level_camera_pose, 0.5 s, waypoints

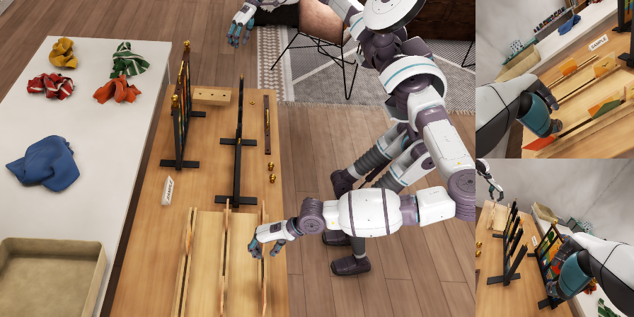R 51 1017 1893, -11 99 -13, -65 -17 -74, 41, tips 21 27 153, 30 88 155, 6 88 154. L 149 1286 945, -4 100 0, 100 4 -4, 24, tips 21 -36 153, 30 -80 155, 6 -80 155. Base. Camera 1453, 3 67 74, 100 -4 0
R513754723489599487435483426041t500500500i500500500m500500500 L537822486496600500600504496024t500500500i500500500m500500500 B500500500

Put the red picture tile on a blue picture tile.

Rm500500501 L536829458496600500600504497024t500499500i500501500m500501500
